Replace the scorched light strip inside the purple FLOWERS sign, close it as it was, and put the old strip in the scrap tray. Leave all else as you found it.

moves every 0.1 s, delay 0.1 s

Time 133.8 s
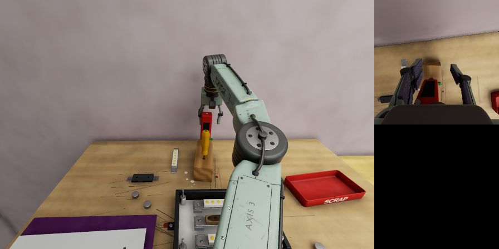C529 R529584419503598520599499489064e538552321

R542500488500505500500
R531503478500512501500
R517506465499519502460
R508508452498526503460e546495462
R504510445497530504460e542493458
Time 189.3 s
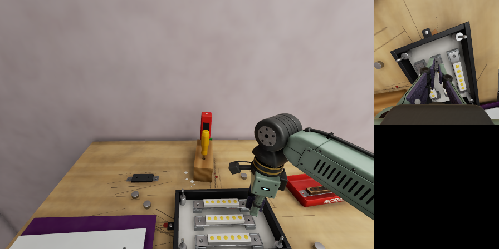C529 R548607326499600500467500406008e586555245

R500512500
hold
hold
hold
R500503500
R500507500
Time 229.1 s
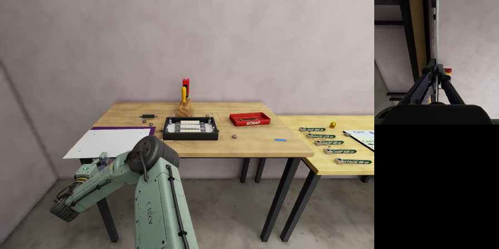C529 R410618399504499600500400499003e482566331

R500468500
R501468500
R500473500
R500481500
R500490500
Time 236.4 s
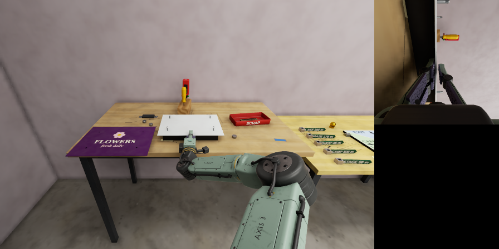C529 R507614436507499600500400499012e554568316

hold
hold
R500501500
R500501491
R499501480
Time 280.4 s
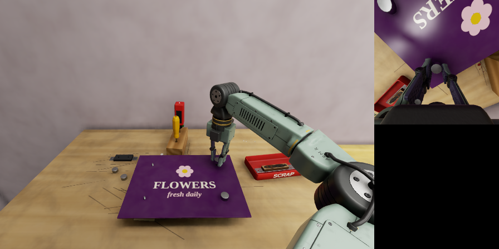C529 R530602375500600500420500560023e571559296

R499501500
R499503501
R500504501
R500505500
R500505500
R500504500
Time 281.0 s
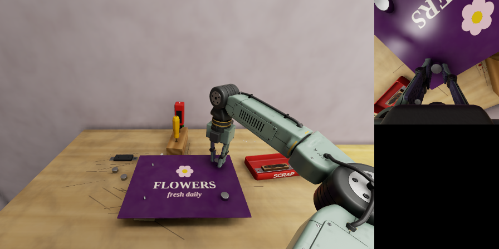C529 R530604375500600500420500560023e571560296

hold
hold
R500501500500523500500e499495499
R500501500500546500500
R500501500500556500500e498489497
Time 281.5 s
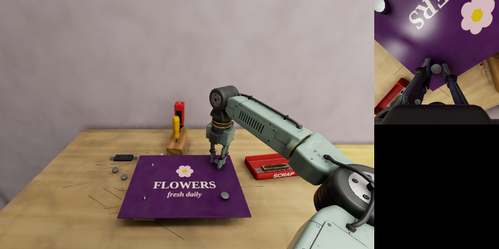C529 R530604375500600500428500570023e571559296

R500501500499557500500
R500501500499557500500e497487497
R500501500500557500500
R500501500499557500500e497486496
R500501500499553500510
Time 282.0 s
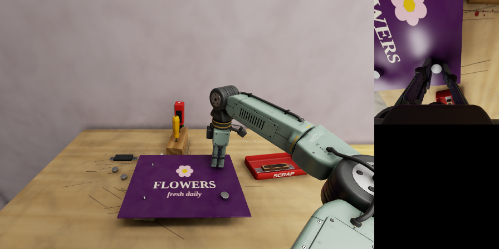C529 R530604375500600500522500598023e570553294

R500501500499534500500
hold
R500499500500502500500
R501499500
R503499503
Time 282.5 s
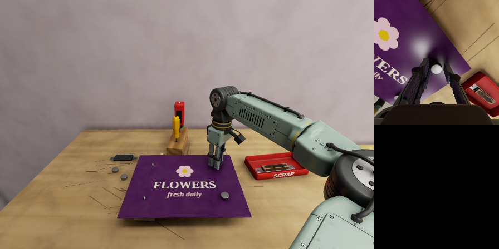C529 R530605375500600500567501574033e569550294

R505500506
R504500505
hold
hold
R493500511
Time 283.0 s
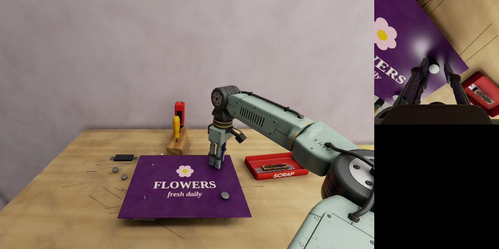C529 R531605376499600499567501574034e569551295

R484500517e486498516
R481500510
R487500496
R501500484
R515499480e517505481
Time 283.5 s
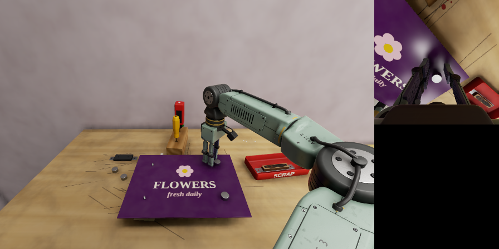C529 R525604378500600499567501574033e565550298

R523500479e521512479
R523500478
R518500490
R513500507
R499501517
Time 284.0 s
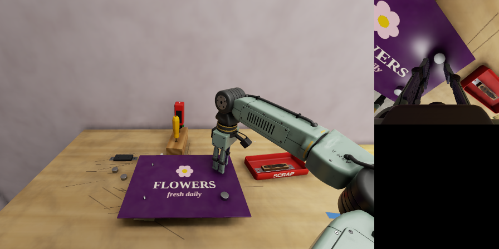C529 R534604370500600501567500574033e574554289

R485501520
R478501524
R478500522
R482500509e490496510
R488500495
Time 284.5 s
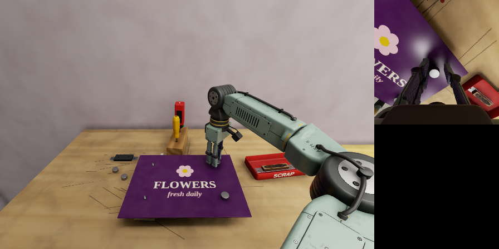C529 R528605379499600499567501574034e567555299

R501500484
R515500480
R523501480
R522500478e515499478
R518500490e508499488
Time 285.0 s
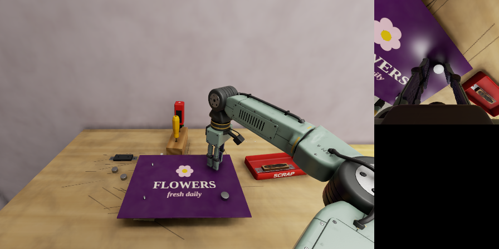C529 R530605373500600501567499574034e571554292

R513500506e499500502
R499502517
R485501521
R479500524
R478500522
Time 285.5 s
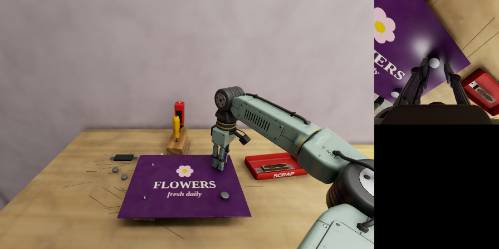C529 R532605375499600499566501575034e571555294

R482500509
R488500495e499495499
R501500484e509495487
R514500480e514497481
R523500480
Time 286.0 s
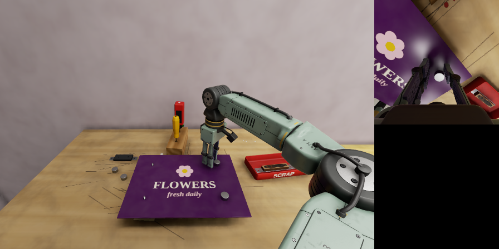C529 R525605376500600500567500574033e568554297

R523500478
R519500490
R513500506
R499501517
R485501520e485498521
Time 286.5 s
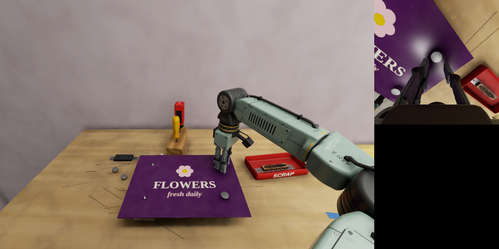C529 R536605372499600500567500574033e573555290

R478501524
R478500522
R482500510
R488500496
R501500484
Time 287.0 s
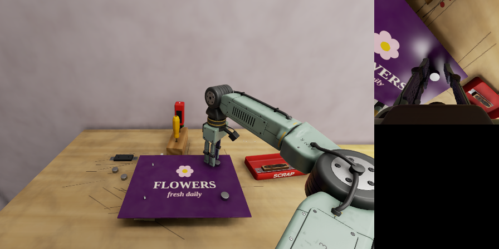C529 R526605380500600499567501574033e566555300

R514500480e515497479
R522500479e516496476
R522500478
R518500490
R513500506
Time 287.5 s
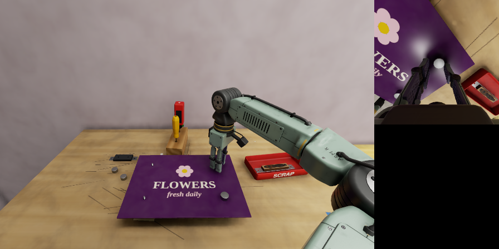C529 R532605371500600501567500574033e573554290

R499501517
R487501519
R488501515
hold
R500500505
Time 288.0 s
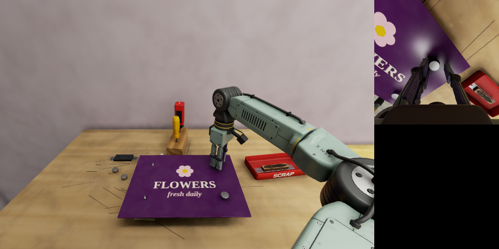C529 R532605376499600499566501575034e570555295

hold
R501500503
R499500500
R497500497501501499478
R497501497
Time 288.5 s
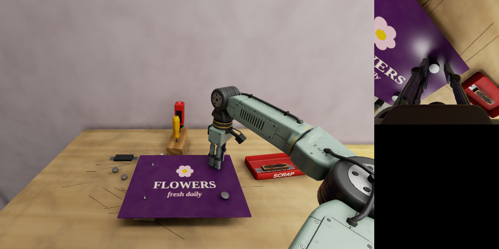C529 R531605376499600499567501574033e570555295

R498500498
hold
hold
hold
hold
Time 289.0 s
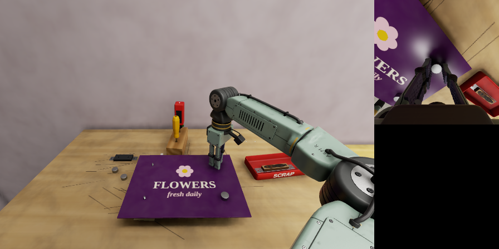C529 R530605375500600500567500574023e570555295

hold
R500500500500503500500e499496499
R500500500500520500500e498492498
R500500500500539500500
R500500500500549500500e498489496
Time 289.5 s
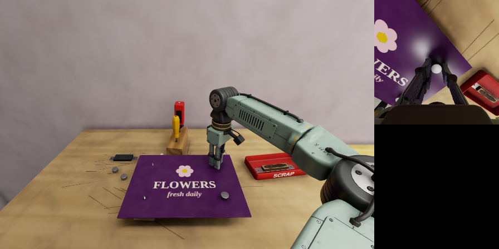C529 R530605375500600500575500567023e570553294

R500500500500550500500e499495498
R500500500500550500500e501502500
R500500501500551500500
R500500500500551501500e501501500
R500500501500550500500e501503500
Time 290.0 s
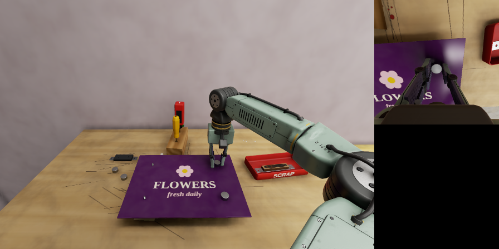C529 R530605375500600500599500484023e569551294

R500500500500552500500
R500500501500548500500
R500500501501531500500
hold
R501500501500504500500
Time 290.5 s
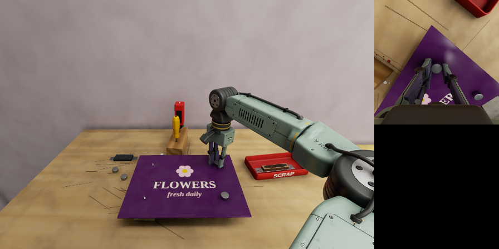C529 R530605375500600500559500419023e569551294

R501500501500502500500
R501500501500501500517
hold
hold
hold
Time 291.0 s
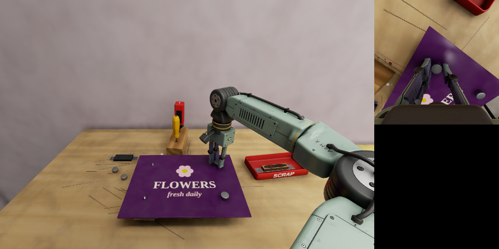C529 R530605375499600500557500418028e569551294

hold
hold
R500498500
R499490500e497492499
R496481500500498500500
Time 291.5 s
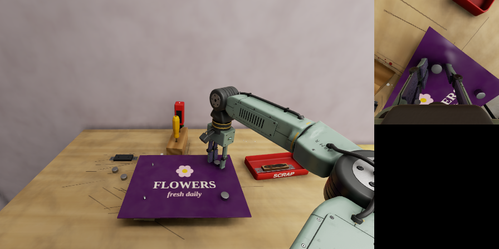C529 R530605375500600500556500417040e569551294

R486482500500492500500
R473490502500485500500
R459497504500477500500e485500518
R449500504500471500500e480501523
R444501504500468500500e477504526
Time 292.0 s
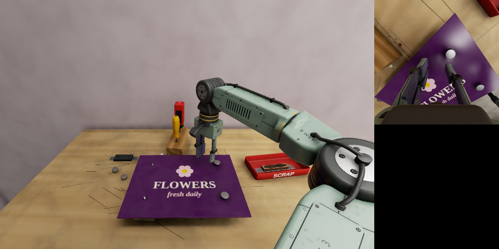C529 R517599376500600500576500435040e564548298

R443502504500468500500e475507528
R443502504500467500500e472506528
R443501504500467500500e469505527
R443501505501467500500e466505526
R443501505501468501500e464506525
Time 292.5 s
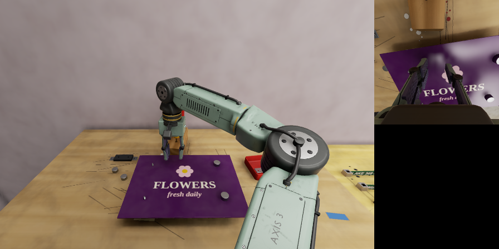C529 R486599379500600500599500490040e550550313

R442501504500467501500e461507524
R443501504500468500500e458507522
R444502505500468500500e456506519
R444501504500468501500e454506517
R443501504501467501500e453506514
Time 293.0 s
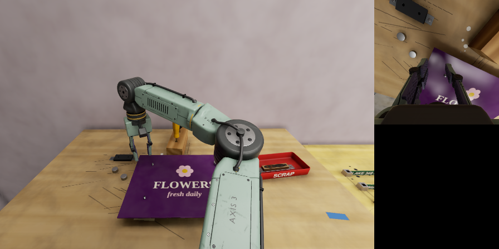C529 R456600381500600499588500548040e528554325

R443502504501467500500e450507511
R449504504501471500500e453507508
R455507504501474501500e458508506
R471518503501483501500e476511504
R485529502500491500500e491515503
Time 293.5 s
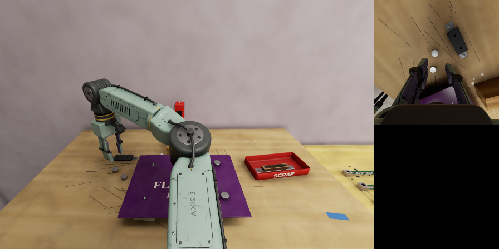C529 R429602383500600500551500586040e503557331

R495530501500497500500e501514503
R499524500
R501513500
hold
hold
